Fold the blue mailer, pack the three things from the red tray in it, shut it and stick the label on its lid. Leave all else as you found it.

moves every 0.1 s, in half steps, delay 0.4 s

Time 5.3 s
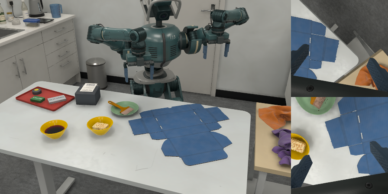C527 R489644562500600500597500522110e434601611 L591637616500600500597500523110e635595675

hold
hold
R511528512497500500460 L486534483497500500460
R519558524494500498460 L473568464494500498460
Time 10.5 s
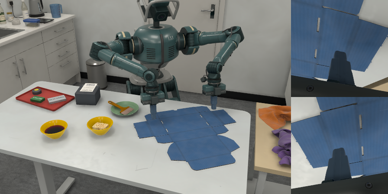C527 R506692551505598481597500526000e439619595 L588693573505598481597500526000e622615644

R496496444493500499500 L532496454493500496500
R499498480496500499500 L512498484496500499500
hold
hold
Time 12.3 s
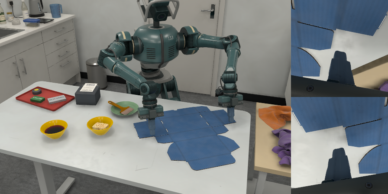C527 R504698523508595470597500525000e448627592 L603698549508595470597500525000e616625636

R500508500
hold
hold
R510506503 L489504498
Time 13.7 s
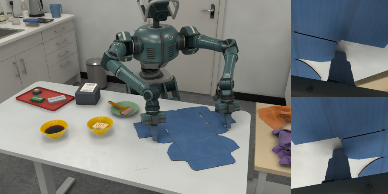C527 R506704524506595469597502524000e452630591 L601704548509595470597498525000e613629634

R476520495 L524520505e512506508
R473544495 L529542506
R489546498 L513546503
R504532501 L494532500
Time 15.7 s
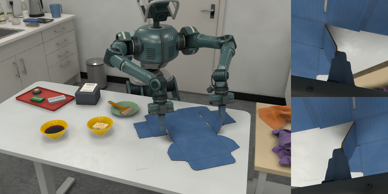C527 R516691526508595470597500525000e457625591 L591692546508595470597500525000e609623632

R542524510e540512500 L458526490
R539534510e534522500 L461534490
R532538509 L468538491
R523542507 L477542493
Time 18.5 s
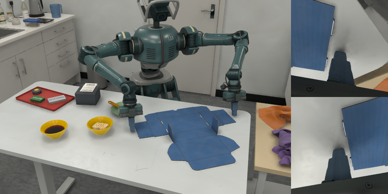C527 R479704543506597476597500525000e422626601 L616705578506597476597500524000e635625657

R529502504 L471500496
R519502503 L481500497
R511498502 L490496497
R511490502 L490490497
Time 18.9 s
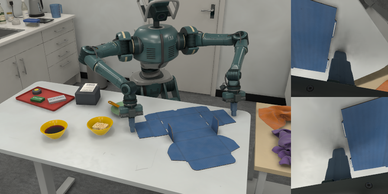C527 R480704543505597476597501524000e422626601 L614705578506597476597500525000e635625656

R514478502 L490476497
R516466503 L487466497
R520458504 L480460496
R520462504 L480464496
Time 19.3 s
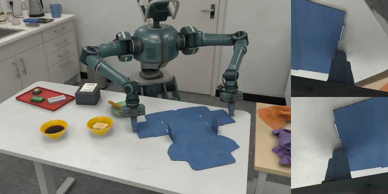C527 R482704543504597476597502524000e424626600 L612705578507597477597499525000e634624655

R500488500 L501488498
R477518493e486504507 L524518505
R475540492 L526540507
R487546497 L513548503
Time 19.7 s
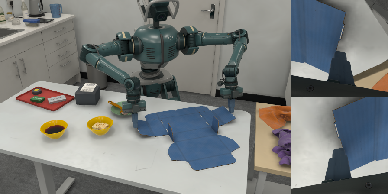C527 R483698543505597476597501524000e424624600 L611698577507597477597499525000e634622656

R506534502 L496534499
R516514503 L485512495
R522502505 L480500493
R522498505 L481498494
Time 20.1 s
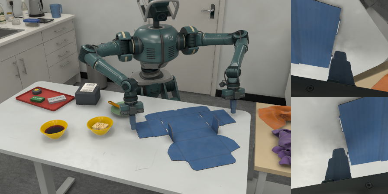C527 R480702542506597476597500525000e423624601 L614703578506597476597500525000e635623657

R517488504 L485486495
R520474504 L485474495
R523462507 L478462495e494478498
R529458509 L471458494
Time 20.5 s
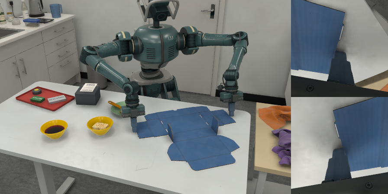C527 R482704543505597476597501524000e424626600 L612705578507597477597499525000e634625655

R535462509 L464460493
R542464510 L458466490
R548472512 L454474489
R549482513 L451484489
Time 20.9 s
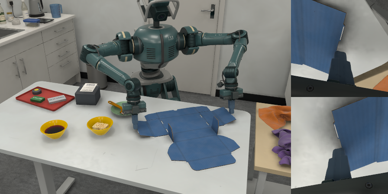C527 R483699543504597476597502524000e425624600 L611700577508597477597498525000e634623655

R551494512 L451494489
R543498508 L459496489
R539496510 L462498491
R533502510e521492494 L467504493
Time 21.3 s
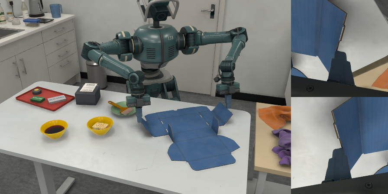C527 R489691545504597476597502524000e427620600 L605692576508597476597499525000e631619654

R528508508 L471508494
R524508505 L474508493
R516506503
R500504500 L501502498
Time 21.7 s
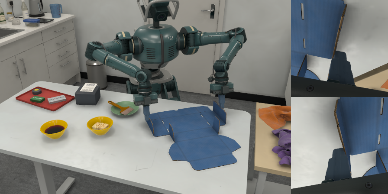C527 R498691547506597476597500525000e432619598 L596691574507597476597500525000e628618649

R461504490 L539504510
R423508482 L575508520e537504543
R408514487 L588514533e544506553
R415516503 L574514546
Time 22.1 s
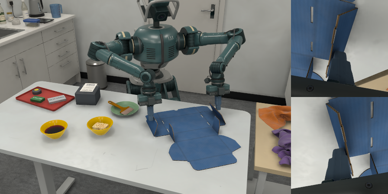C527 R502692548506597476597500525000e436619596 L592693573506597476597500525000e626618647

R439510543 L535510567
R465504578 L496504584
R477500597e445494540 L474502594
R485502598503500500500e457496534 L467502590
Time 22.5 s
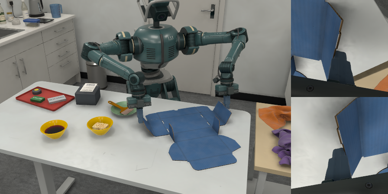C527 R487694546506597477597500525000e427620600 L606695578506597476597500525000e632619654

R515504581510500503500e495492506 L448506563510498501500
R547512562519500506500e539490473 L429512531520498504500
R561534537520500504500 L428534504522500505500
R553552522516500503500 L443552493517500504500
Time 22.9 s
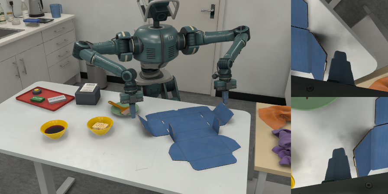C527 R479695562506597476597500525000e414621608 L605696596506597476597500524000e640620667

R531548510509500502500 L467548493
R511532502 L488532495
R501516498 L500516500
R500506500
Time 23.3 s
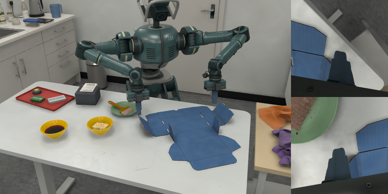C527 R488700573503599487597500525000e418620605 L592701601504599487597500525000e637619662

hold
hold
R516504500 L495504496
R530504502 L488502492e492492491
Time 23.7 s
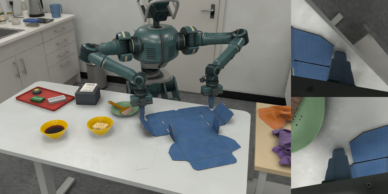C527 R491705574503599489597500525000e423623601 L589706601503599489597500525000e634622656

R531502503 L485502493
R520502501 L487500494
R513498500 L488496495
R513492500 L487490494
R513478503501498496500 L487476494
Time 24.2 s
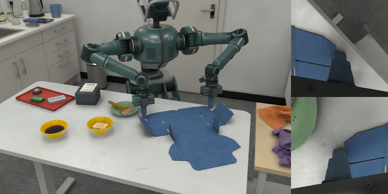C527 R494705574502599490597501525000e426623600 L588706600504599490597499526000e633621655

R515464505 L483464496
R522458505e506476502 L477458496
R522462505 L480462496
R500490500 L503490500
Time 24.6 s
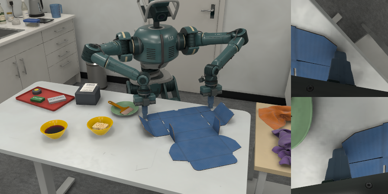C527 R494704574501599489597502524000e427622599 L588705600505599491597498526000e632620654

R474522493 L526522507
R470544492 L527544505
R487546497 L511546502
R504532501 L494532498
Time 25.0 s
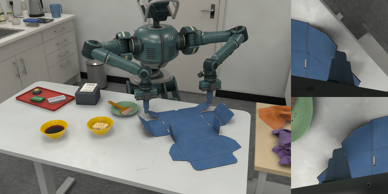C527 R497696575502599489597501525000e428618600 L586697599504599490597498526000e632617655

R516512503 L484512497
R522502505 L480500496
R522498505 L481498494
R519488506 L485486495
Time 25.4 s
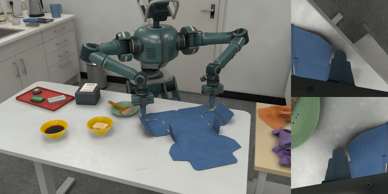C527 R493705574503599490597500525000e425622600 L590706600503599490597500525000e634621657

R517474504 L486474498
R519464506 L481464497e494478500
R523460507 L477460496
R530462508 L471462494500502503500
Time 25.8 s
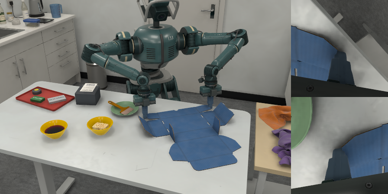C527 R495705574501599490597501525000e427622599 L587706600504599490597498526000e633621654

R535466509e525478495 L467466493
R539472510 L462472491
R539478510 L461478490
R539484510 L461484490
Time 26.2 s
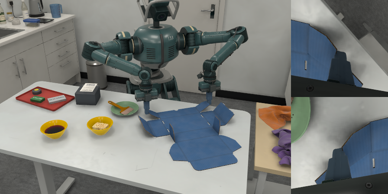C527 R498697575502599490597501525000e428620599 L584698599504599489597499526000e632617654

R539488510 L460490492
R539498510 L460500492
R539508510 L459508489
R543518511 L457518489
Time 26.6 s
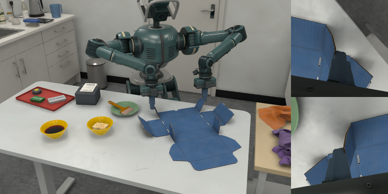C527 R505692577503599490597500525000e433616598 L577692597503599490597500525000e628615651

R543526511 L457524489e465502467
R539532510 L461532490
R532536509 L467536493
R523540507 L477542493
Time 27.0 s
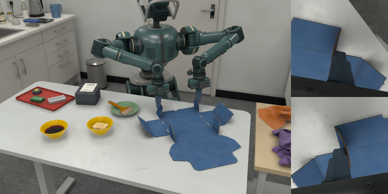C527 R514692579503599490597500525000e440615596 L568693595503599490597500525000e623614645

R516540506e524514494 L485542495
R509528502 L493528499
R500506500 L500504500
R488474495 L513472503
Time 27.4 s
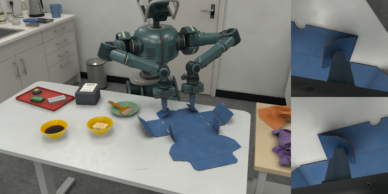C527 R522699581503599490597500525000e449618593 L561699593503599490597499525000e616616639

R472444492 L529442506
R455430488 L545430512
R444436486 L556436514
R439442482 L562442514
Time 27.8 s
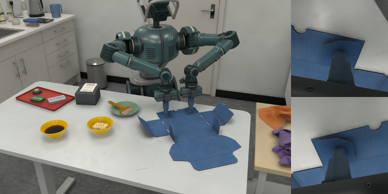C527 R523702582503599490597500525000e452620593 L560703592503599490597500525000e614619636

R441446483 L559446514
R462466491 L538466511
R486488498
hold
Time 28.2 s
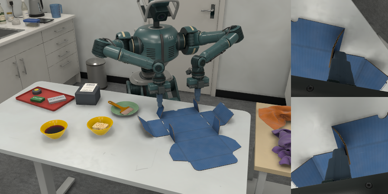C527 R513689579503599490597500525000e442615596 L570690595503599489597500525000e622613645

hold
L500500500
hold
R525502490502500494500 L493500508e497492500
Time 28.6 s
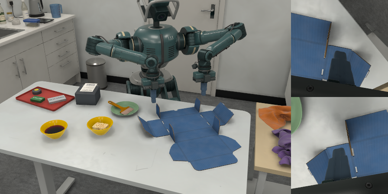C527 R506683577503599490597500525000e433612599 L576684597503599490597500525000e627611652

R568504474506500481500 L480500523502500501500e494488500
R599506464511498472500 L470502535504498501500
R611506461512498468500e558530476 L466504539
R611504461512498468500 L467506535
R611502461510498467500 L473514532503500500500
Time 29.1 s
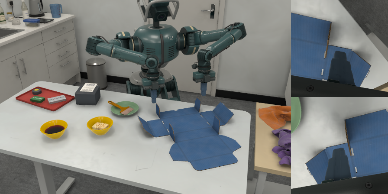C527 R508683577505599491597498525000e434613599 L575684597503599490597500525000e627611652

R607518465510498467500 L479522524
R599540471510498467500 L487530515
R578564483512498468500 L493532508502500501500
R554584496509500471500 L497532503
